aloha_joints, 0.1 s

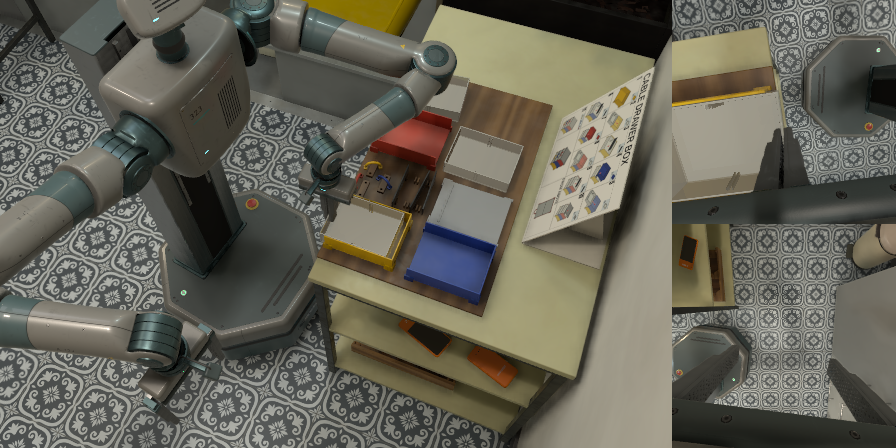R joints -7 114 10 114 113 -82 26, 442 -510 261, 0 0 -100, 0 -100 0, 128. L joints 81 20 -94 131 -101 90 29, 393 28 49, 0 0 -100, -99 -15 0, 2. Torso joints 664. Base. Camera 881 -627 1439, -29 40 -87, 85 52 -4
[1.416, 0.352, -1.636, 2.281, -1.764, 1.575, 0.508, 0.02, -0.120, 1.992, 0.168, 1.989, 1.969, -1.435, 0.452, 1.00, 0.664, 0.000, 0.000, 0.000]

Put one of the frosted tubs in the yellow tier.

[1.416, 0.366, -1.637, 2.253, -1.769, 1.568, 0.468, 0.00, -0.120, 1.991, 0.168, 1.990, 1.968, -1.434, 0.452, 1.00, 0.665, 0.000, 0.000, 0.000]
